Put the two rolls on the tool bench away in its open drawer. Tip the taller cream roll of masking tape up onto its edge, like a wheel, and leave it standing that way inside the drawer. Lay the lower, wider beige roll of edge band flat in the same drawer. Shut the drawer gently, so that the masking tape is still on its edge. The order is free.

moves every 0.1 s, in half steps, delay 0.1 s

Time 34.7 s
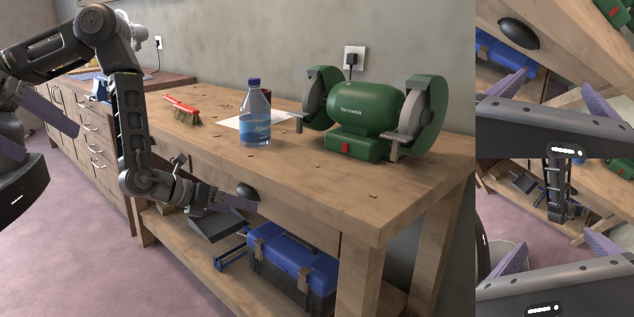C523 R422544378539575553592464483110e321462314 L498610432579550535558457431109e427503446

done
